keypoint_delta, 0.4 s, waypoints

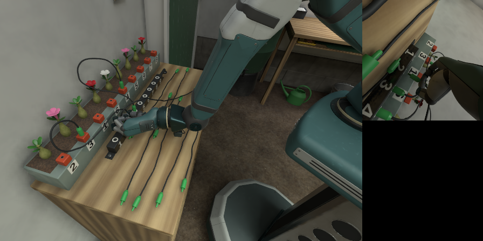R -168 402 389, -75 20 63, -65 -6 -76, 0, tips 18 38 107, 19 51 108, 7 45 62. Base. Camera 1335, 4 72 69, 100 -6 0

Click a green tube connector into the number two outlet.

R495494499504514499504517499t501508496i501493496m500499501 B500500500
